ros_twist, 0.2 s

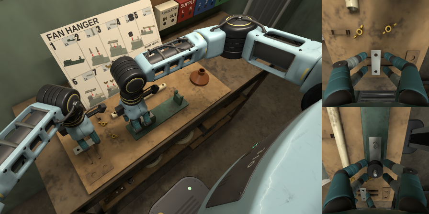R 417 40 93, 0 0 -100, -100 3 0, 33, tips 19 -24 131, 19 24 131, -19 25 131, -19 -24 131. L 478 190 60, 0 -1 -100, -100 4 0, 35, tips 19 25 131, 19 -26 131, -19 -26 131, -19 25 131. Base. Camera 161 178 625, 39 -38 -84, -64 -76 5

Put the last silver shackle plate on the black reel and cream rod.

right_twist: {linear: {x: 0.034, y: -0.024, z: 0.140}, angular: {x: 0.00, y: 0.00, z: 0.00}}
right_gripper: {position: 0.038}
right_thumb: {thumb_x: 0.000, thumb_y: 0.000, thumb_z: 0.000}
right_index: {index_x: 0.000, index_y: 0.000, index_z: 0.000}
right_middle: {middle_x: 0.000, middle_y: 0.000, middle_z: 0.000}
right_ring: {ring_x: 0.000, ring_y: 0.000, ring_z: 0.000}
left_twist: {linear: {x: -0.006, y: 0.005, z: -0.078}, angular: {x: 0.04, y: 0.02, z: 0.05}}
left_gripper: {position: 0.035}
left_thumb: {thumb_x: 0.000, thumb_y: 0.000, thumb_z: 0.000}
left_index: {index_x: 0.000, index_y: 0.000, index_z: 0.000}
left_middle: {middle_x: 0.000, middle_y: 0.000, middle_z: 0.000}
left_ring: {ring_x: 0.000, ring_y: 0.000, ring_z: 0.000}
cmd_vel: {linear: {x: 0.000, y: 0.000}, angular: {z: 0.00}}
